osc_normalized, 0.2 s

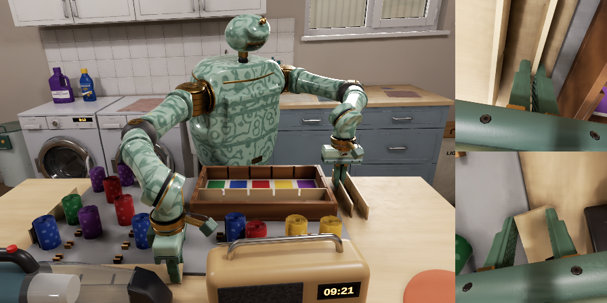R 514 -598 22, -9 7 -99, 75 -65 -12, 34. L 544 -30 34, 1 0 -100, -69 -73 0, 4. Base. Camera 1014 -837 504, -73 58 -37, 63 77 -4

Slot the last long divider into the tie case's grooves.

[0.000, -0.004, -0.005, 0.000, 0.000, 0.000, -0.08, -0.003, 0.000, 0.000, 0.000, 0.000, 0.000, 1.00, 0.000, 0.000, 0.000]
